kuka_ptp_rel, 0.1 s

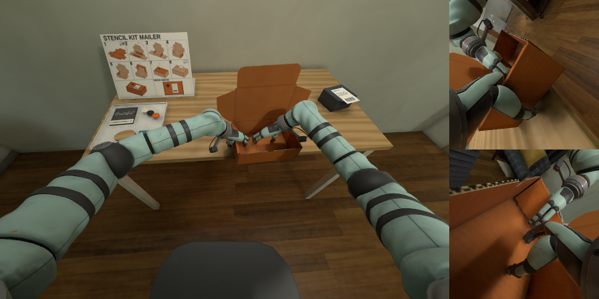R joints 51 34 -29 65 108 -89 -56, 576 -173 794, 19 3 -98, -10 99 1, 60, tips 11 2 104, 15 76 104, 4 75 105. L joints 69 24 -64 71 85 -54 -18, 553 -47 799, 22 3 -97, -12 99 0, 48, tips 13 -18 104, 18 -79 105, 3 -78 105. Torso joints 223. Base. Head 0 46. Camera 144 0 1337, 58 0 -81, 0 -100 0

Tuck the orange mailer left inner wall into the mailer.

R: GRIP(58.4)
L: PTP_REL {A1 -0.07, A2 0.15, A3 0.02, A4 0.15, A5 0.02, A6 -0.01, A7 -0.02}
L: GRIP(23.0)
L: SET_thumb({thumb_x 0.9, thumb_y -10.2, thumb_z -4.0})
L: SET_index({index_x 0.0, index_y 7.1, index_z -0.9})
L: SET_middle({middle_x 0.0, middle_y 3.0, middle_z -1.0})
